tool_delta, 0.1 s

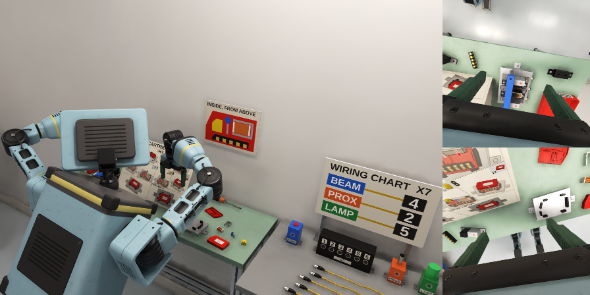R -174 786 1410, 0 100 0, 83 0 -55, 110. L -627 786 1590, 0 100 0, -83 0 55, 110. Base. Camera 979, 3 40 92, 100 -6 0

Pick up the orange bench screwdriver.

R500500500 L500500500 B505478502
